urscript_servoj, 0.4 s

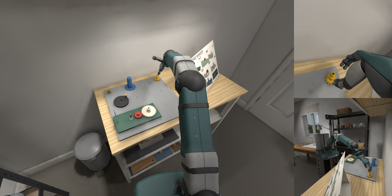R joints 4 47 60 32 30, 820 -29 99, 15 29 -95, 88 -47 0, 44, tips 15 18 124, 23 77 125, 6 76 125. Torso joints 476. Base. Camera 21 164 630, 70 -8 -71, -11 -99 0
servoj([0.0770, 0.8227, 1.0544, 0.5532, 0.5234])
rq_move(138)
set_thumb([0.015, 0.018, 0.124])
set_index([0.023, 0.077, 0.125])
set_middle([0.006, 0.076, 0.125])
set_torso([0.476])
set_base([0.000, 0.000, 0.0000])

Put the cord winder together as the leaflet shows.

servoj([0.0752, 0.8284, 1.0564, 0.5415, 0.5239])
rq_move(144)
set_thumb([0.015, 0.020, 0.124])
set_index([0.023, 0.075, 0.125])
set_middle([0.006, 0.074, 0.125])
set_base([0.000, 0.000, 0.0001])
